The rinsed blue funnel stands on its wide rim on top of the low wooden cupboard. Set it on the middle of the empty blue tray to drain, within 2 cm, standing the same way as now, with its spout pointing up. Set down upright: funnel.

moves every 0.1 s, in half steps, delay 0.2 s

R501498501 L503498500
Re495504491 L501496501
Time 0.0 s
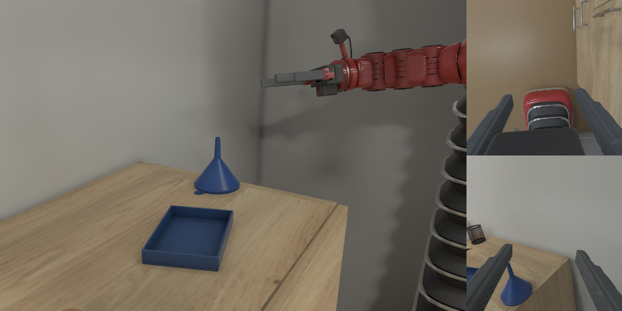C518 R519534479403507475478526594080e627519470 L572508316500600500411500546080e600435357

Re490510480
Re482516468
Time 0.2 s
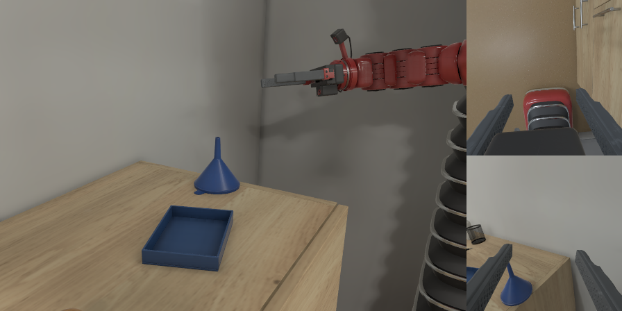C518 R519534479403507475478526594080e627519470 L572508316500600500411500546080e600435357

Re476518460
R501498499500498500460e471518461
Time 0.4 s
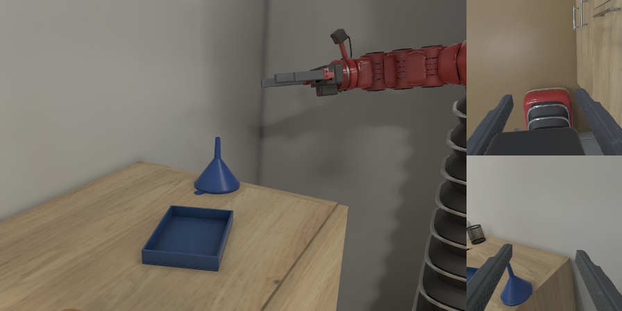C518 R519534479403507476478526594080e626520469 L572508316500600500411500546080e600435357

R492502494502496493500e477506483
R480506483502492485500
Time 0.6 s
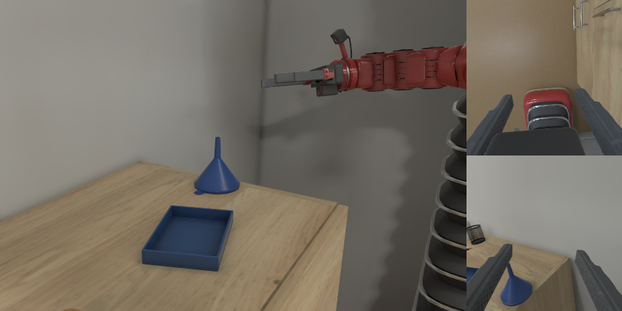C518 R519534479403507476478526594066e624522464 L572508316500600500411500546080e600435357

R468508467505490472500
R458510452508486464500
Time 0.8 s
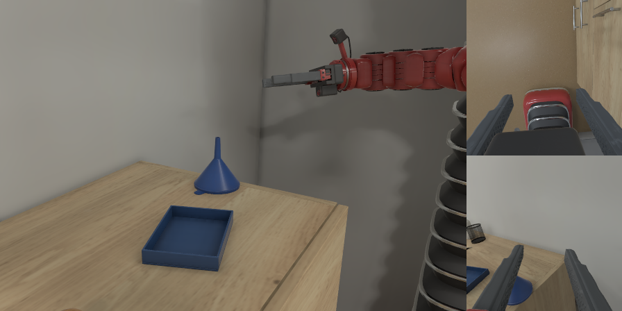C518 R518534478404510474478526594040e622522464 L572508315500600500411500546080e600434357

R456510441511486458500e483440595
R453506432514484458500e462428608
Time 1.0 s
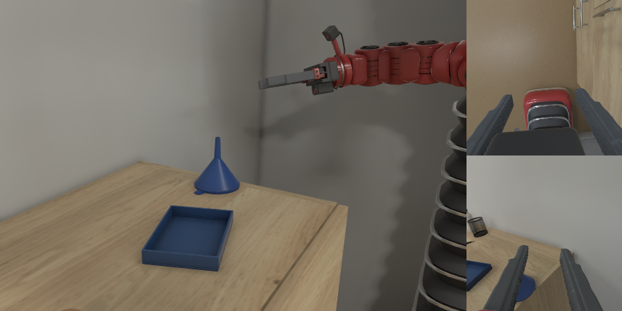C518 R516535476405517472477526594040e622521466 L572508316500600500411500546080e600434357

R456508432514484458500e441428603
R459508432514484458500e419432590 L503498500
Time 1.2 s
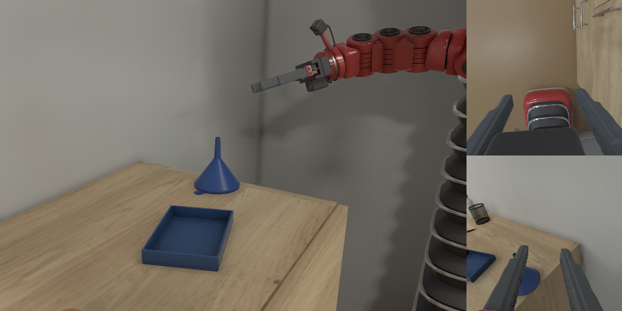C518 R511537470411532468476526594040e620514478 L572508316500600500411500546080e599435357

R464514441513486457500
R468518448514490456500
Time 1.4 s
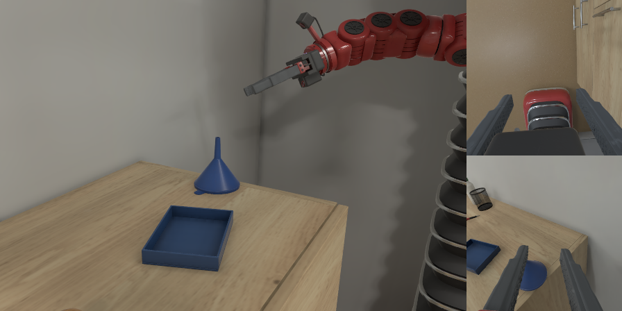C518 R507538465417543466474525593040e615508486 L572508316500600500411500546080e599435357

R471522461516494454500e384466535
R474522470517500453500e378474519
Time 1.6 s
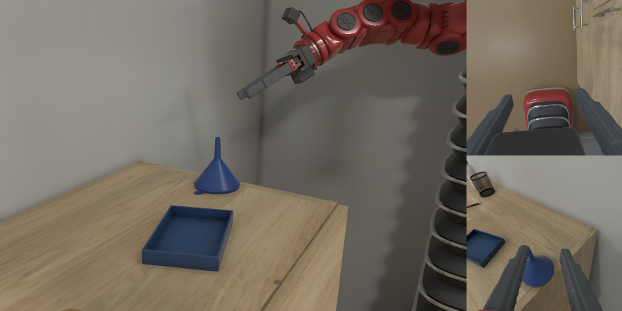C518 R505539460424554464473525593040e607505490 L572508316500600500411500546080e600435357

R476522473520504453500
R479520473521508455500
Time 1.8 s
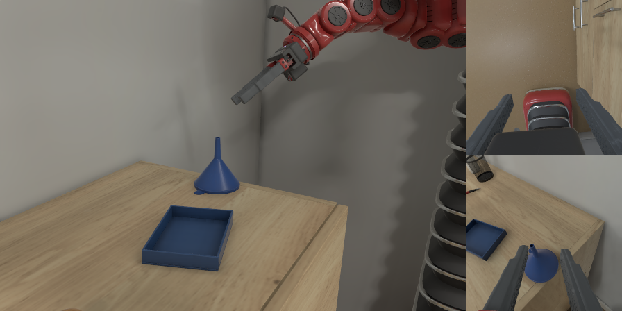C518 R502542457432564466475524594040e598502492 L572508315500600500411500546080e600434357

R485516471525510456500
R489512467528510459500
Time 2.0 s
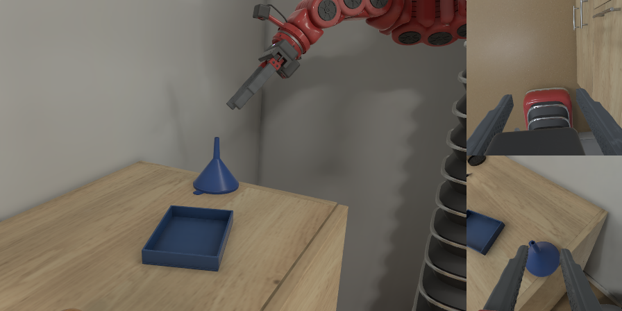C518 R501544455440574470479521595040e588501492 L572508316500600500411500546080e600435357

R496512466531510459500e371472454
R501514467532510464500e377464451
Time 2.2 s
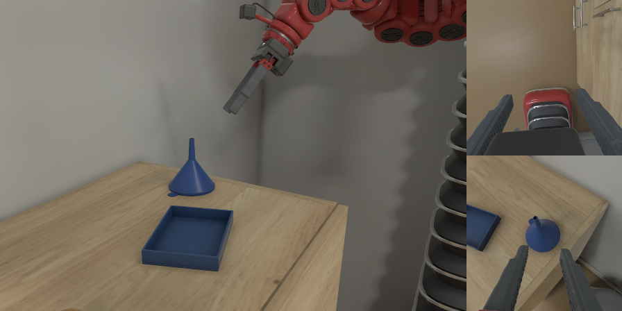C518 R499545452448582477484517597040e578500489 L572508316500600500411500546080e600435357

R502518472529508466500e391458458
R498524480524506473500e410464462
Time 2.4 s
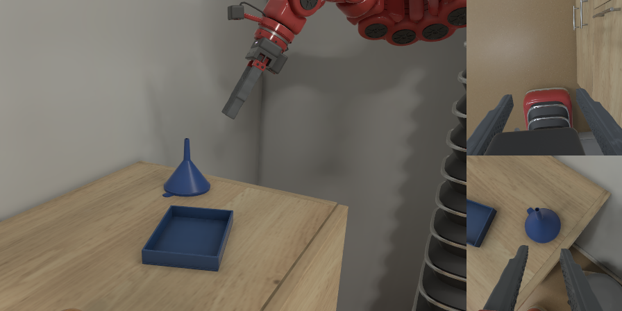C518 R499546449457589485488510599040e569498486 L572508315500600500411500546080e600435357

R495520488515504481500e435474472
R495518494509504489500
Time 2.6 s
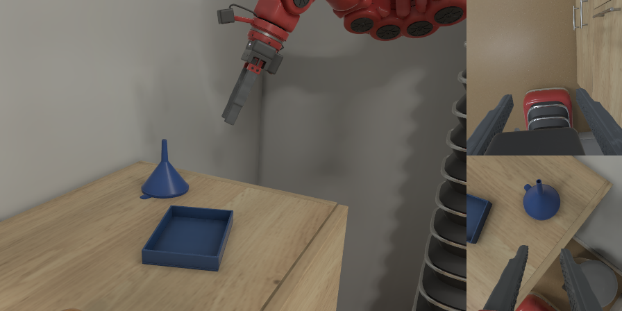C518 R499548447464593493490504599040e561495483 L572508315500600500411500546080e600435357

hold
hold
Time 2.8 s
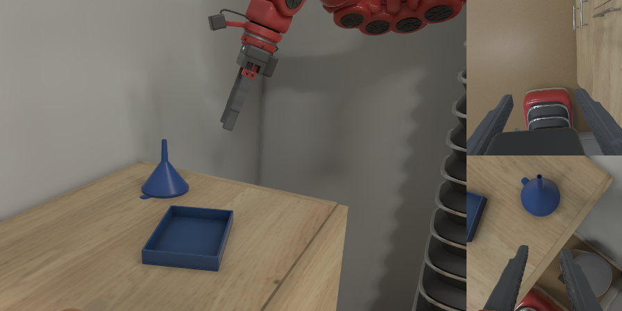C518 R498550447468594496491501600040e558493481 L572508315500600500411500546080e600435357

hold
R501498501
